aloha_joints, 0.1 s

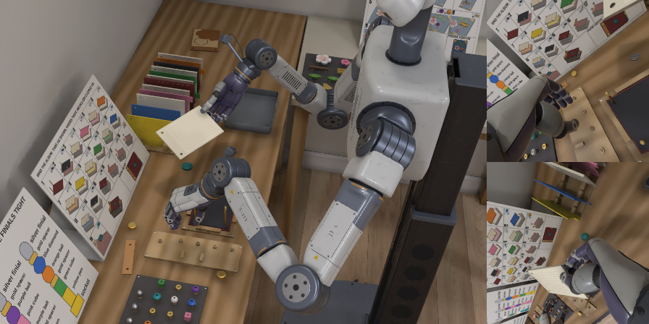R joints 15 16 -9 125 39 -89 129, 523 -93 214, 42 89 -19, 34 -34 -88, 0, tips 16 41 123, 19 56 125, 4 54 124, -13 51 121, -28 53 109. L joints 26 45 -41 122 24 -82 51, 498 201 95, 0 0 -100, -100 0 0, 31, tips 15 -24 125, 21 -70 126, 4 -70 126, -12 -70 122, -28 -72 110. Torso joints 734. Base. Camera 230 1342 1325, 9 -75 -66, -98 -17 6
[0.452, 0.781, -0.712, 2.133, 0.412, -1.438, 0.887, 0.32, 0.015, -0.024, 0.125, 0.021, -0.070, 0.126, 0.004, -0.070, 0.126, -0.012, -0.070, 0.122, -0.028, -0.072, 0.110, 0.255, 0.277, -0.165, 2.188, 0.688, -1.558, 2.258, 0.00, 0.016, 0.041, 0.123, 0.019, 0.056, 0.125, 0.004, 0.054, 0.124, -0.013, 0.051, 0.121, -0.028, 0.053, 0.109, 0.734, 0.000, 0.000, 0.000]

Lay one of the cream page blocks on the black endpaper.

[0.452, 0.782, -0.712, 2.133, 0.413, -1.437, 0.887, 0.32, 0.015, -0.024, 0.125, 0.021, -0.069, 0.126, 0.004, -0.070, 0.126, -0.012, -0.070, 0.122, -0.027, -0.072, 0.110, 0.299, 0.268, -0.160, 2.030, 0.951, -1.619, 2.141, 0.00, 0.016, 0.061, 0.114, 0.020, 0.042, 0.119, 0.004, 0.050, 0.122, -0.012, 0.049, 0.121, -0.028, 0.053, 0.109, 0.734, 0.000, 0.000, 0.000]
